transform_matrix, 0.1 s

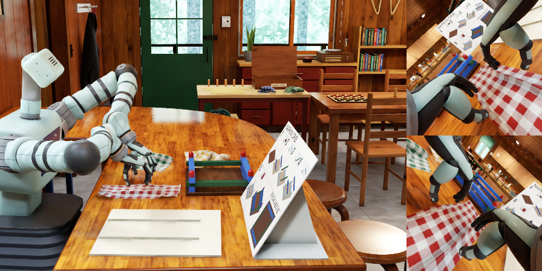R 427 -57 1051, 2 10 -99, 96 29 5, 46, tips 13 10 104, 18 69 105, 4 69 105. L 431 42 1052, 4 -10 -99, -98 20 -6, 40, tips 13 -13 104, 18 -65 105, 3 -66 105. Base. Camera 695 -1695 1626, -3 97 -24, 100 3 0
right matrix: -0.295 0.955 0.018 0.427 0.951 0.292 0.099 -0.057 0.089 0.047 -0.995 1.051; gripper: 0.046; thumb: 0.013 0.010 0.104; index: 0.018 0.069 0.105; middle: 0.004 0.069 0.105
left matrix: -0.208 -0.977 0.037 0.431 -0.974 0.204 -0.099 0.042 0.089 -0.057 -0.994 1.052; gripper: 0.040; thumb: 0.013 -0.013 0.104; index: 0.018 -0.065 0.105; middle: 0.003 -0.066 0.105
base: 0.000 0.000 0.000

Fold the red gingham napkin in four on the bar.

right matrix: -0.280 0.960 0.026 0.428 0.956 0.276 0.097 -0.057 0.086 0.052 -0.995 1.030
left matrix: -0.185 -0.982 0.036 0.428 -0.979 0.180 -0.100 0.044 0.092 -0.054 -0.994 1.032
